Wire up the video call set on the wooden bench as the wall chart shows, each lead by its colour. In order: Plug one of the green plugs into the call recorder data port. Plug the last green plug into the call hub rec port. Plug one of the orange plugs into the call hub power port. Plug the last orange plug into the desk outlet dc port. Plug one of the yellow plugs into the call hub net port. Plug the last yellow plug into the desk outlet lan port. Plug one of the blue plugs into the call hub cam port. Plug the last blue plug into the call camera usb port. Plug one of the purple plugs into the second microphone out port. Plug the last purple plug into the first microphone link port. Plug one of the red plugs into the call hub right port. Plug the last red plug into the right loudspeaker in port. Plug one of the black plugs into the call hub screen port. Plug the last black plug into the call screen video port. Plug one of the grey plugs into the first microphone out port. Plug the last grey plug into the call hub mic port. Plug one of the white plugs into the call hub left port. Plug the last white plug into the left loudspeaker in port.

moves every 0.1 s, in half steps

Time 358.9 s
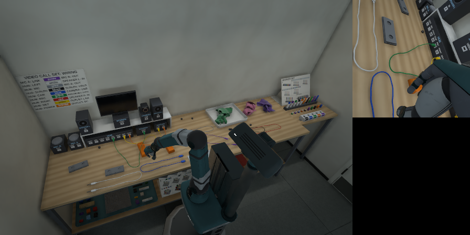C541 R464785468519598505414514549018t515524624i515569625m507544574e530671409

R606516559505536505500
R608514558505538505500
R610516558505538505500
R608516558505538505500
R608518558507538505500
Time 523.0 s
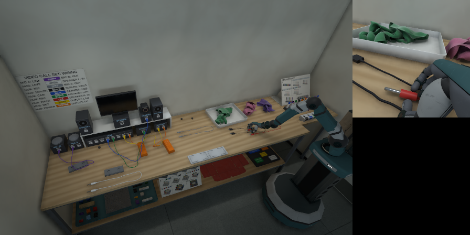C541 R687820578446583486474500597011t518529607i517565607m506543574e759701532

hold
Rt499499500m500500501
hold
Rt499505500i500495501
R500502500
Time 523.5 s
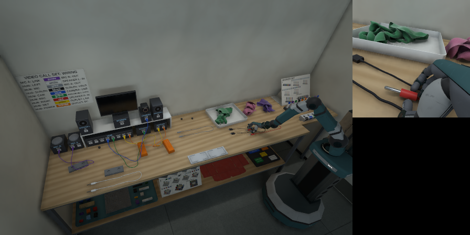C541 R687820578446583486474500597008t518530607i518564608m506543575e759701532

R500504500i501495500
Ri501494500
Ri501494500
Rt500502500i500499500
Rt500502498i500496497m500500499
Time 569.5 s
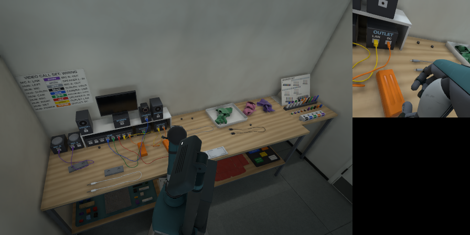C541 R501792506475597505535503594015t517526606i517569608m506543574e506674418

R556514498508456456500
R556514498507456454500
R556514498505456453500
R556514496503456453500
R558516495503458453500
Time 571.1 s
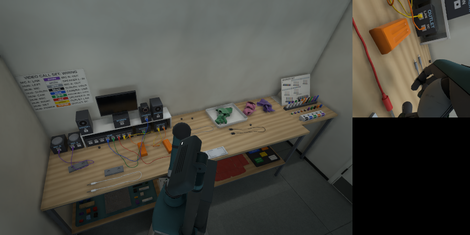C541 R530805505546587519462500592015t517526606i517569608m506543574e513679430

R512538502487510508500
R517546504485510510500
R514544502489510508500
R508536501493506505500
R504528501496504503500
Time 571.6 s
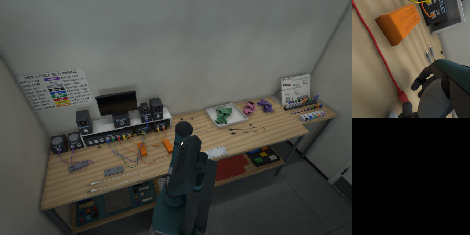C541 R533816505541591507469507595015t517526606i517569608m506543574e516684439

R502524502
R500522500
R500514500
hold
hold
R500502500t500504501i500495500
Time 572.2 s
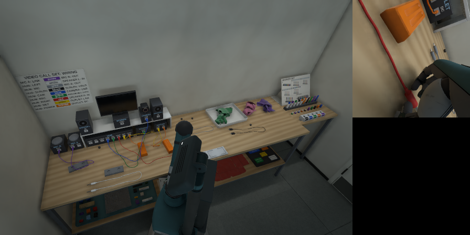C541 R533819505541591506469507595015t517526606i517569608m506543574e517687443

R498504500
Rt501504500i501495500
Ri501495500
Rt501502500i500495500
Rt500502500i500495500
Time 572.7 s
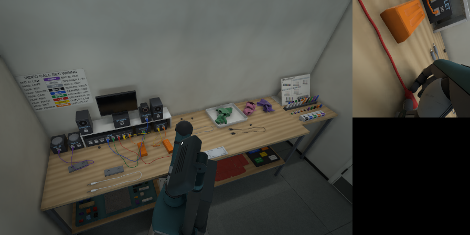C541 R533820506540591506469507595007t517531606i518562608m506543574e517687443

Rt500503500i500495500
Rt500503500i500495500
Rt500503500i500495500
Rt500500499i500498499
Rt501503497i501496497m500500497
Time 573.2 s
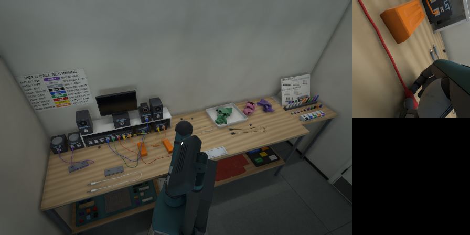C541 R533820506540591507469507595003t517533607i518558608m506543574e517687443

Rt501507496i501493495
Rm500500497
Rt501508497i502492497m500500497
Rm500500497
Rt501508496m500500497
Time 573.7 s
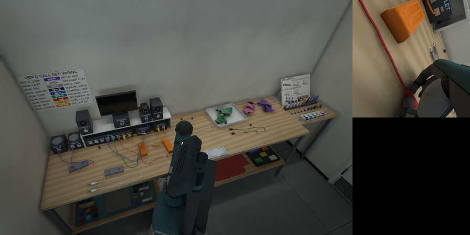C541 R533820506540591506469507595002t518533606i519558607m506543569e517687443

Ri501492496m500500497
R500500498
R500482498m501500497
R502462500t500507497i500493497m501500497
R502452500t500504498i500496498
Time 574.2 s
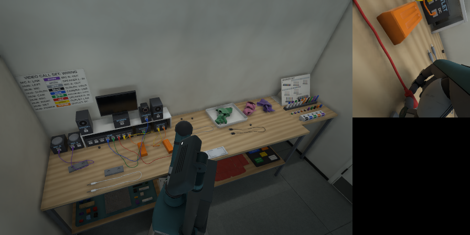C541 R533816505541591506469507595002t518534606i519558608m507543565e516684440

R500456500t500503498m500501498
R500474500
hold
Rm500501500
hold
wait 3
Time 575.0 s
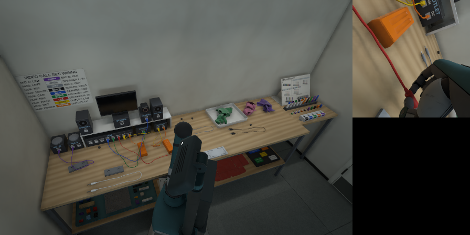C541 R533810505541591506469507595003t518534606i518558608m507545563e515681435

hold
hold
R496466503497494496500
R491432505495490495500
R487406508495486493500t500504498i501495498
R487396510495484491500
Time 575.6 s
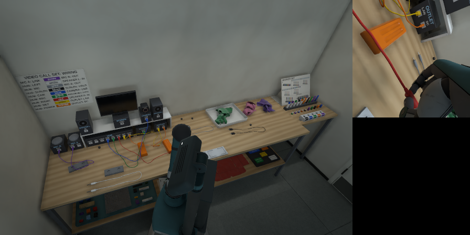C541 R532798506543590507463511592003t518534606i518558608m507545563e512676425

R486390512493482491500i501495497
R482390513493480491500t500506497i501494496
R476392518492476489500i501493496
R471398523490470487500t501508496i502492496
R460414530489462483500t501509495i502491495
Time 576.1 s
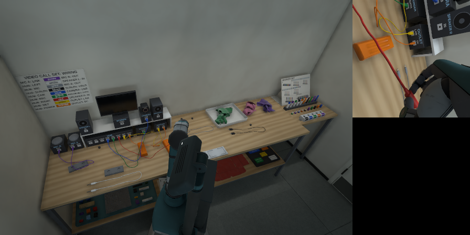C541 R527769511550586511446521582003t518534606i519558608m507545563e508671408

R451434536489456481500
R447464538489456481500
R445486539489458483500
R442498541489456483500
R438500542491454481500
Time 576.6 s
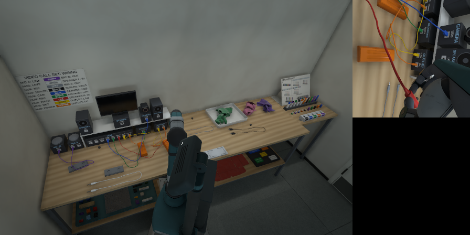C541 R513760521557578525424539552003t518534606i519558608m507545563e506673414

R436502544491452481500
R436502544491452481500
R440502542491454483500
R441502539494456485500
R437508540494456485500
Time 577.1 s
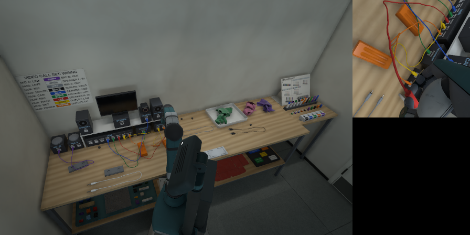C541 R496760534555570545418557510003t518534606i519558608m507545563e502677426

R434518542493454483500
R438530544494458485500
R444538541496462486500
R446546547497468490500
R448550555497474492500
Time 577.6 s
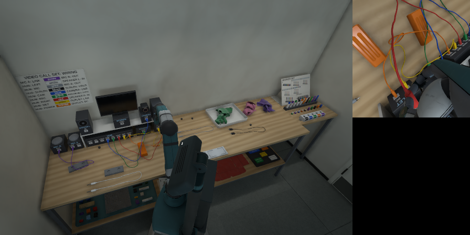C541 R480769547545567559428566480003t518534606i519558608m507545563e495685441

R458544557499484494500
R475528550502492498500
R488510528502498500500
R495502509
Rt501506497i501493496m500500499
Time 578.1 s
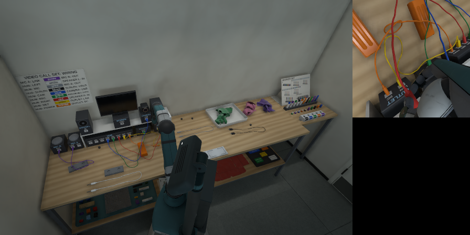C541 R476774555542567561430567476003t518534606i519558608m507545563e492694451

Rt500503499i500496498
hold
hold
R499500504496502501500
R497498509492506499500
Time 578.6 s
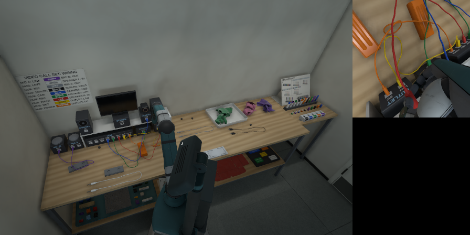C541 R475774556543568560429566475003t518534606i518558608m507545562e491694451

R496500511490506500500
R497500509490506500500
hold
R500500502
hold
hold
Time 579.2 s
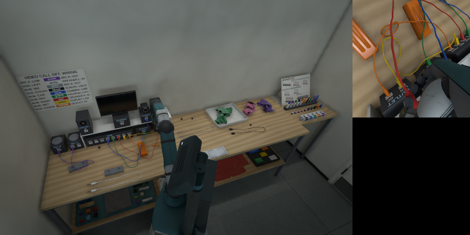C541 R475774557545571554429565474003t518534606i518558608m507545562e490698455

hold
R498498500502498500500
R498498502
R498498502
R499500504
R499500504
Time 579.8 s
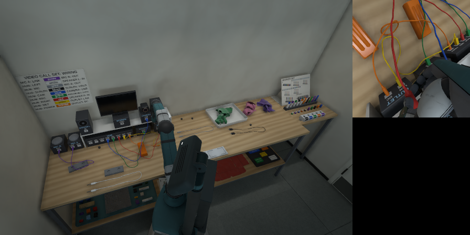C541 R475774558545570555429565474003t518534606i518558608m507545562e490699455

R499500504
R499500504
R497500507
R497500509t500505498i501495497
Rt500506497i501494497
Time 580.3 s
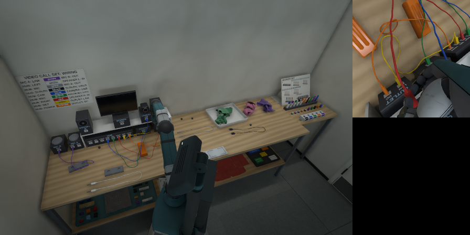C541 R474774559545570555429565474003t518534606i518558608m507545562e490700456

R499500506t500507496i501493496
Rt500508496i502492496
Rt500509496i502491495
hold
hold
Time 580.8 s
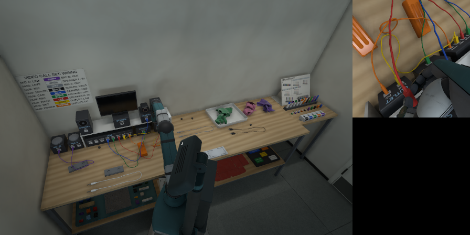C541 R474774559545570555429565474003t519534606i519557608m507545562e490700457

R500500500t499509495i501491495
R502502498
R501502496
R501504496t500506497i502493496
R500504498t500503498i501496498
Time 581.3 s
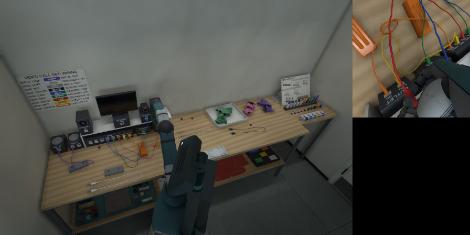C541 R474775559545570555429565474003t518534606i519557608m507545562e490700456

R498504500
hold
R500500500
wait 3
R500500500
R502500502
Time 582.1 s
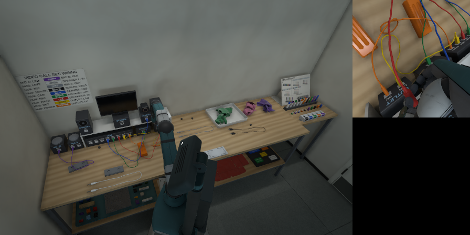C541 R474775559545570555429565474003t518534606i519558608m507545562e490700456

R500502502
R500502502
R498500502
R499498504
R499500504
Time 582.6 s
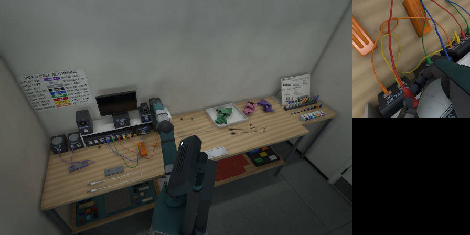C541 R474775560545570555429565474003t518534606i519558608m507545562e490701457

R499500504
R499498504
R499496504
hold
hold
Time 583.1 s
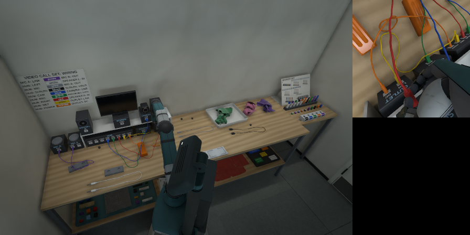C541 R474775561545570555429565474003t518534606i519558608m507545562e490702458

hold
R498498502t499505497i501493496m500500501
R497496507t499507496i501492495
R495494509t500508496i502491495
R495496509
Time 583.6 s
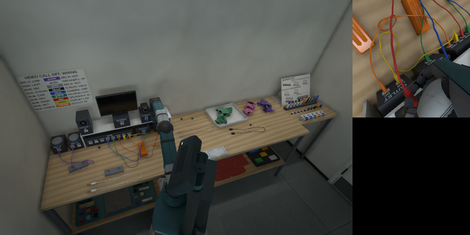C541 R473774562545571555429565474003t518534606i519558608m507545563e489703458

R496498511t500510495i502489494
R496502511t500512494i501487493
R496502511t501514493i502486492
R496500511t501516491i501485490
R496500511t501518490i499485490
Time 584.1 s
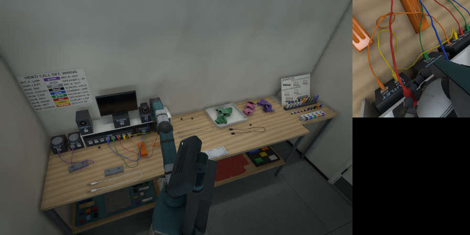C541 R473774564545571555429565474002t518534606i520557608m507545563e489705460

R496500515500498500500i502483488
R496500515
R494500517
R494500515
R494498515
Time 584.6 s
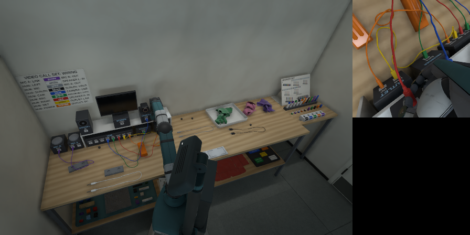C541 R472775566544571555429565473002t519534606i519557608m507545563e488708462

R496498515
R496500517
R496500515
hold
hold
hold
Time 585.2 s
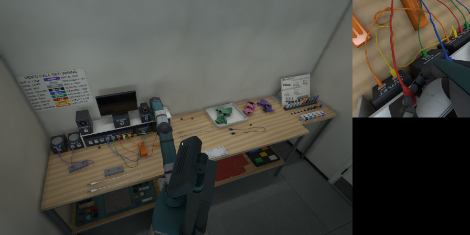C541 R471775567544571555429565473002t521534606i519557608m507545563e488711464

R499500504500500500500t499510496i501491495
R501500496t499500500i500499500
R501500496t500498500i500502500
R501500496t500495501i500504500
Rt499491500i499512499m500499503
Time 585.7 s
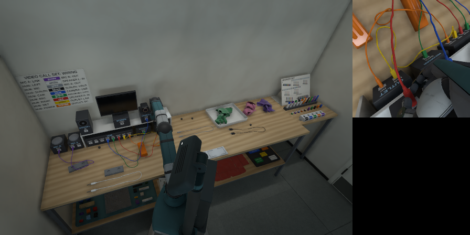C541 R471774566544571555429566473006t520531607i519559608m507545563e488709463

R502498498t498491500m500499506
R504490489t498496499i499506499m500498507
R509480476t498500500m499499507
R511472468
R513466464m500501503
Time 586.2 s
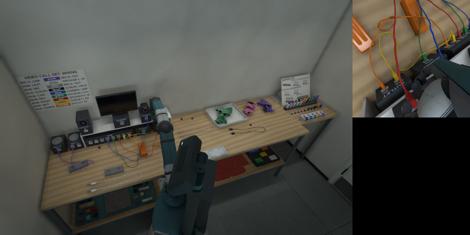C541 R473771562544570555429566473016t517525606i517569607m506543572e489703459

R515460455
R517452449498502500500m500500501
R515454453
R513466464
R507484481
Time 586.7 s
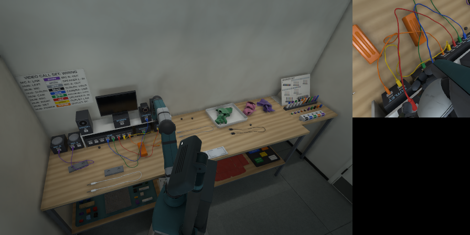C541 R477760550545571555429566474016t517525607i517569607m506543574e492691447

R503494493
hold
hold
Rt500500501i499501502
Rt501494509i498508511
Rt500482516i497522517
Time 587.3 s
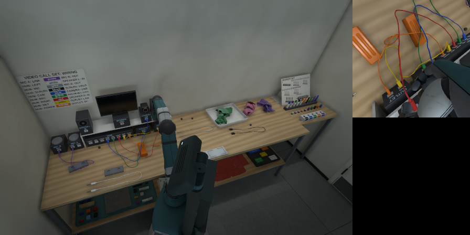C541 R477759550545571554429565473019t517524609i516571612m506543574e493690447

Rt501472515i499529513
Rt498471507i500523505
Rt499481501i501511500
Rt498491500i501506499
Rt498496499
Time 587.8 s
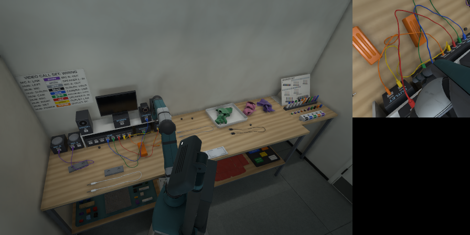C541 R477760550545571554429565473068t516490623i515603624m506543574e493690447

hold
Ri500501500
Rt500499500
R504496499t500513502i499494502
R521480503500504500500t500518502i499488502
R539460506500508500500t500515501i500488501
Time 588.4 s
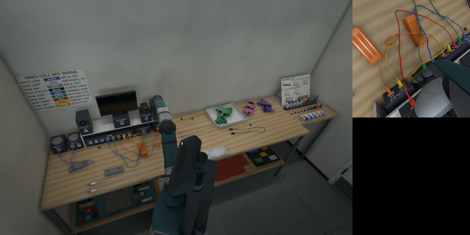C541 R479758550546571554429566474058t515499625i515599626m506543574e493690446

R556446508500510500500t500510500i500490500
R562440509500512500500t500511499i500491499
R558446507500510500500t500513500i500490500
R543458506500508500500t500512500i500489500
R525478502t500509500i500488500
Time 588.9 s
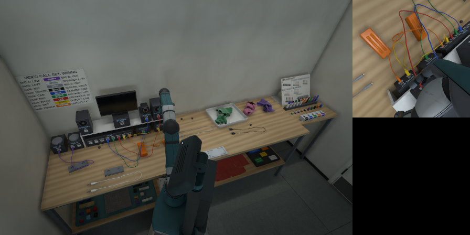C541 R493744552550571550427565480031t515517625i515582626m506543574e498689446

R510494500t500502500i500494500
Rt500501500i500494500
Rt500501499i500496499
Rt500499500i500498500
Rt501506499i501493499 B500500501
